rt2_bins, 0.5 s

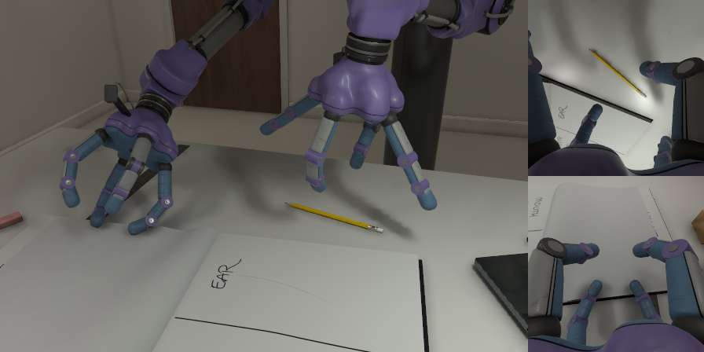R 926 -151 54, 81 23 -54, -17 -79 -59, 80, tips 0 -50 179, 50 0 179, 0 50 179, -50 0 179. L 682 117 90, 7 -16 -98, -100 4 -8, 92, tips 0 63 179, 146 0 158, 0 -49 178, -146 0 158. Camera 1275 425 430, -70 -54 -46, -59 81 -4

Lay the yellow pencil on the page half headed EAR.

0 128 128 128 128 128 128 131 128 128 128 128 128 128 128 128 128 128 128 128 128 128 115 151 139 151 185 128 112 120 128 128 128 128 137 117 128 128 128
